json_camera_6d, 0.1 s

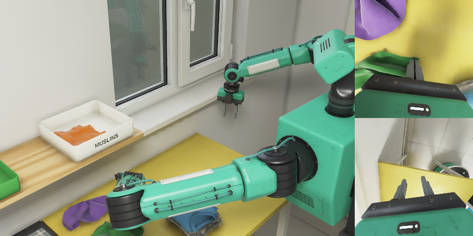R 236 -15 1988, 0 87 49, 92 19 -34, 40. L -175 368 1613, -12 72 68, 91 -19 36, 2. Base. Camera 1907, 0 -87 -49
{"right": {"position": [0.236, -0.015, 1.988], "rotation": [0.388, -0.451, 0.804, 0.922, 0.192, -0.337], "gripper": 0.040}, "left": {"position": [-0.175, 0.368, 1.613], "rotation": [-0.388, -0.668, 0.634, 0.914, -0.191, 0.359], "gripper": 0.002}, "base": [0.000, 0.000, 0.000]}

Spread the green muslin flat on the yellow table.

{"right": {"position": [0.236, -0.015, 1.988], "rotation": [0.388, -0.450, 0.805, 0.922, 0.192, -0.337], "gripper": 0.040}, "left": {"position": [-0.175, 0.370, 1.614], "rotation": [-0.389, -0.668, 0.635, 0.914, -0.191, 0.358], "gripper": 0.000}, "base": [0.000, 0.000, 0.000]}
